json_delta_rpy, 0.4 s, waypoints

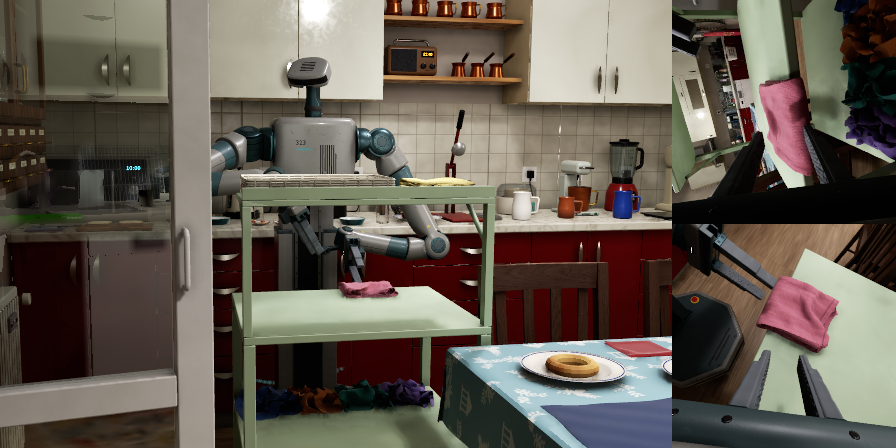R 479 -64 938, -1 51 -86, 97 23 12, 40. L 387 99 838, 94 -1 -34, -34 1 -94, 58. Base. Camera 2793 -467 1301, -97 20 -12, 20 98 1

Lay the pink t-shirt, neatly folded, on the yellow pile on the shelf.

{"right": {"position": {"x": 0.3, "y": 0.1, "z": 0.2}}, "left": {"position": {"x": 24.7, "y": 0.3, "z": -25.0}, "rotation": {"roll": 0.0, "pitch": 0.2, "yaw": -0.1}}, "base": {"forward": 0.0, "left": 0.1, "turn_left": 0.0}}
